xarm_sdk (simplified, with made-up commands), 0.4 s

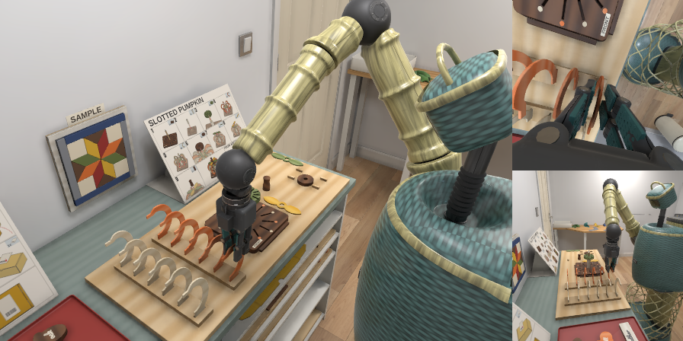R 468 175 124, 0 1 -100, -100 0 0, 18. Camera 37 721 803, 48 -69 -54, -82 -58 2
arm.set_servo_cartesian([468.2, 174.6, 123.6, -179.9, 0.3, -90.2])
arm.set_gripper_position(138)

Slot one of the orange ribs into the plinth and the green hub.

arm.set_servo_cartesian([468.2, 174.6, 123.9, -179.8, 0.4, -90.1])
arm.set_gripper_position(3)
